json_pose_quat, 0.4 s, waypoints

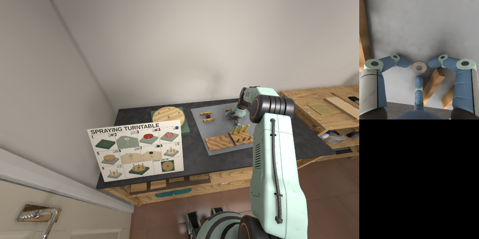R 580 -292 7, 0 -1 -100, 98 -18 1, 42, tips 0 -29 132, 25 14 132, -25 14 132. Base. Camera 50 199 692, 66 -10 -74, -14 -99 0
{"arm": {"position": [0.580, -0.292, 0.007], "rotation": [0.005, 0.768, 0.641, -0.001], "gripper": 0.042, "thumb": [0.000, -0.029, 0.132], "index": [0.025, 0.014, 0.132], "middle": [-0.025, 0.014, 0.132]}, "base": [0.000, 0.000, 0.000]}

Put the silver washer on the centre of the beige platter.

{"arm": {"rotation": [0.007, 0.768, 0.640, -0.001], "gripper": 0.029, "thumb": [0.000, -0.023, 0.132], "index": [0.018, 0.011, 0.132], "middle": [-0.019, 0.011, 0.132]}}
